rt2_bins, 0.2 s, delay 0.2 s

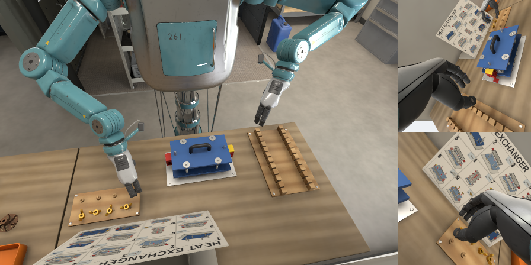R 488 -229 101, -1 0 -100, 98 19 -1, 32, tips 15 24 124, 23 71 125, 6 70 125. L 360 221 213, 1 0 -100, -82 57 -1, 32, tips 15 -23 124, 24 -70 125, 7 -70 125. Base. Camera 796 -80 733, -60 11 -79, 16 99 2

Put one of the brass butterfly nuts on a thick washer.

0 136 119 118 127 129 117 170 128 128 128 128 128 128 128 128 128 128 128 128 128 128 128 171 128 128 128 128 128 128 128 128 128 128 128 128
